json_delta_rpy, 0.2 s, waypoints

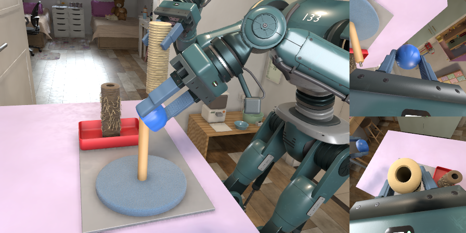R 541 16 350, 66 38 -65, 50 -87 0, 53. L 616 287 282, 72 -17 -67, 64 55 54, 53. Base. Camera 734 688 466, -33 -85 -41, -94 33 8

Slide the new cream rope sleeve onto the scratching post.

{"right": {"position": {"x": 19.0, "y": 38.1, "z": 28.0}, "rotation": {"roll": 0.0, "pitch": 0.0, "yaw": 1.5}, "grip": 0.44}, "left": {"position": {"x": -0.3, "y": 0.2, "z": 0.5}, "grip": 0.41}}
